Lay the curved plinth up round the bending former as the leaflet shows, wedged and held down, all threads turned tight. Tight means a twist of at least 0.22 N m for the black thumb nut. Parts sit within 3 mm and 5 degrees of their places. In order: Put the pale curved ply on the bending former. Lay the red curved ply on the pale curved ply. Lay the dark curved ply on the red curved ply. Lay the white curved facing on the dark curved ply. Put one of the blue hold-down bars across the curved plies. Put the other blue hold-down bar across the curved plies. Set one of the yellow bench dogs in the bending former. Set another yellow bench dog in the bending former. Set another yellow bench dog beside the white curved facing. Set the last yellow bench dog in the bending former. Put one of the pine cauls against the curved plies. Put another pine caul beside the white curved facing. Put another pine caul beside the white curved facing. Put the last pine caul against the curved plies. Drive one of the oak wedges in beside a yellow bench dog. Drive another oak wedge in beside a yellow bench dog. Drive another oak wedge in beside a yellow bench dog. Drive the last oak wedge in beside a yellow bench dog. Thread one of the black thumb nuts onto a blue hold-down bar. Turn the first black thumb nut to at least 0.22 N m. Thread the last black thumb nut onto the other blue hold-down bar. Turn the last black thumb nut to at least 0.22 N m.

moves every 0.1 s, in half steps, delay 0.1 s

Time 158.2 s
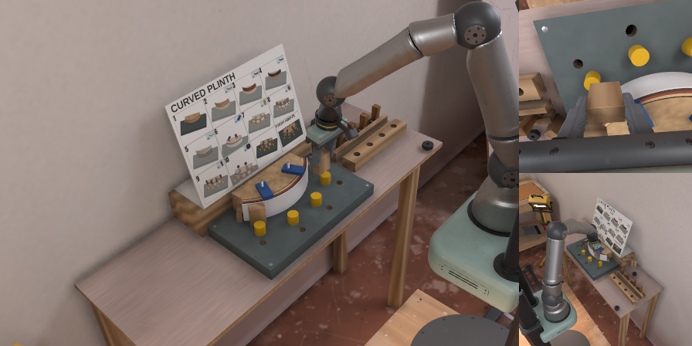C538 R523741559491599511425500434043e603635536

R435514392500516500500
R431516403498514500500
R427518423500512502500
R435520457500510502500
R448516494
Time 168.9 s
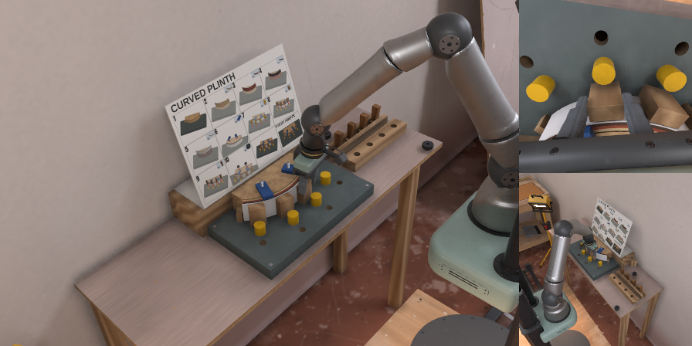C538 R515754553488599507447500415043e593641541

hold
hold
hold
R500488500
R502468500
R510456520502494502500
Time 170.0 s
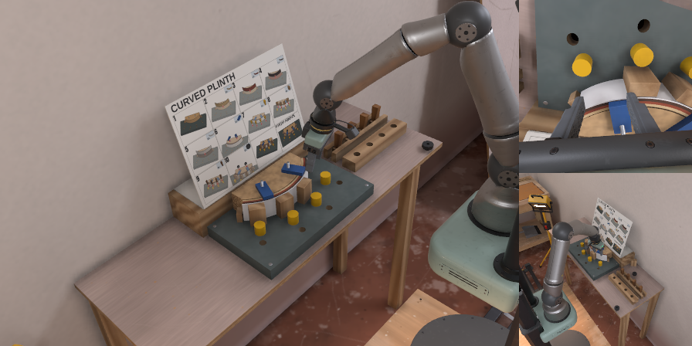C538 R522744573480598507463499407053e606636547

R519504614504474511500
R511508614504474511500
R501512614502474509500
R495514615502476509500
R491516612502480511500
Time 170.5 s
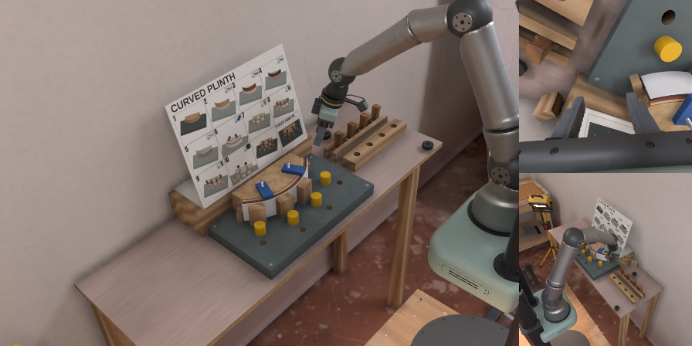C538 R525745604470595503486499401053e608641565

R489518610502482509500
R481522600501486506500
R468526585501490506500
R463526564501492504500
R468520541
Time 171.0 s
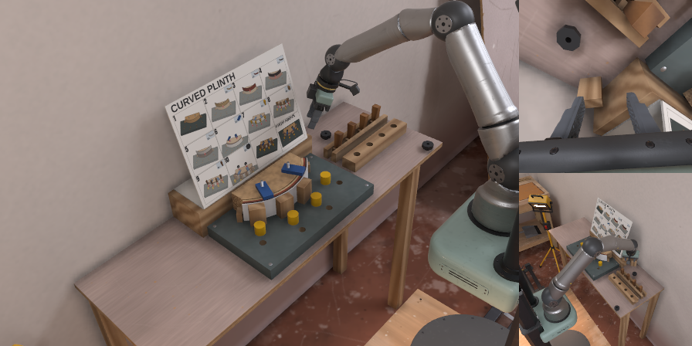C538 R520751631463593499501500400053e605656585

R478512520502498502500
R491506506
hold
hold
R492514499
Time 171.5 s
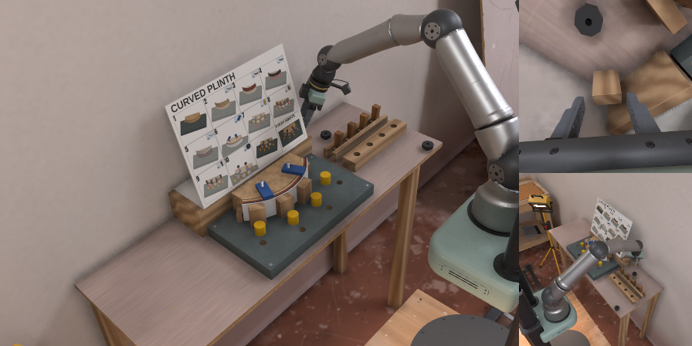C538 R516754635462593499503500400053e603659587

R486532497
R482542499
R484542499
R486534499
R492522500
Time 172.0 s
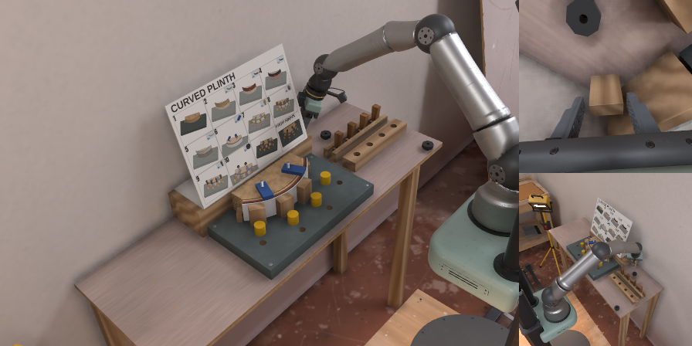C538 R512763634462593499502500400053e598664590

R496508499
hold
R500500500
hold
R500500500500502500460
R500500500500502498460
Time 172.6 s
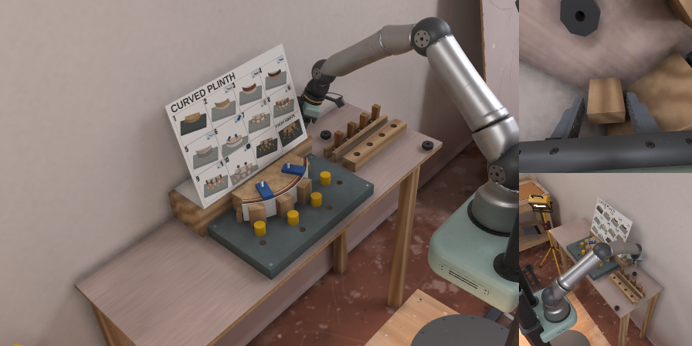C538 R511765635462593499502500400053e598665590

R500500500500500500460
hold
hold
R500500500500500500460
R500496500500500498490
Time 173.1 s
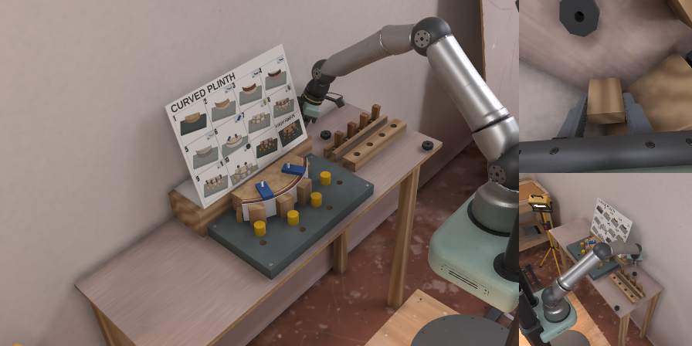C538 R511765635462593499502500400043e598665590

R507482495500500498490
R519464487500500500490
R544454474
R567454458
R577452445
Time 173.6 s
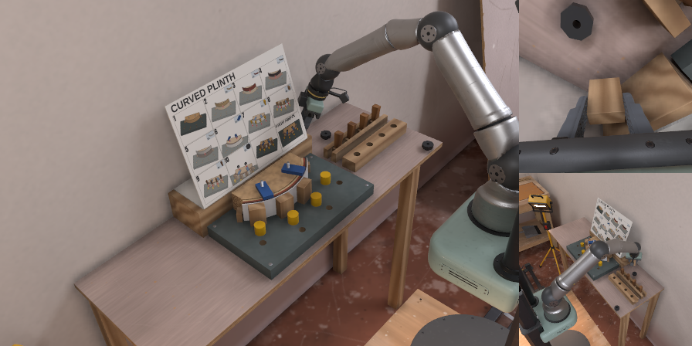C538 R518757630463593500502500400043e606655584

R573450436500502500500
R546454419498504500500
R514460403498504500500
R485470395498508498500
R471478393500510498500
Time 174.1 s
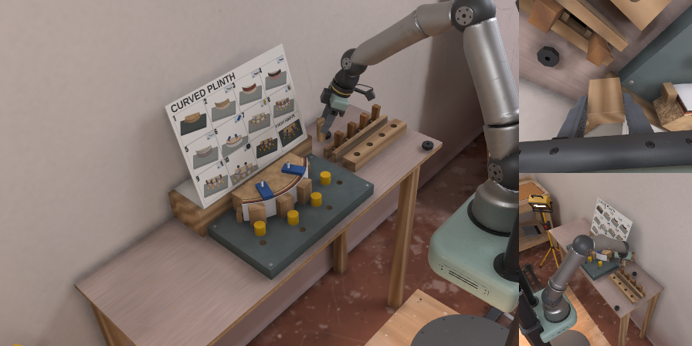C538 R531746612462592501499500400043e615641570

R474488391500510500500
R484496389500510502500
R486506400500510500500
R485516416498508500500
R485520438498506500500
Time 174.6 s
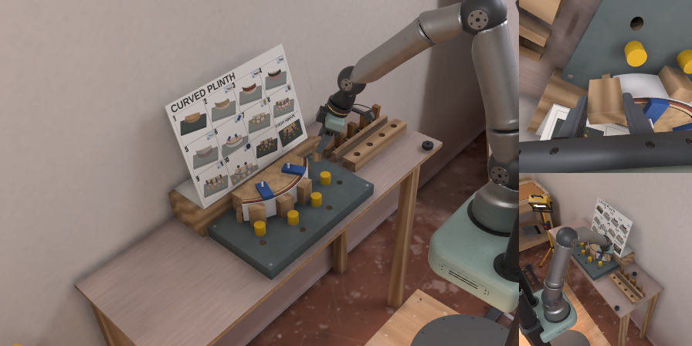C538 R525743582463593505489501401043e613634552

R489518461
R492512480500502500500
hold
hold
hold
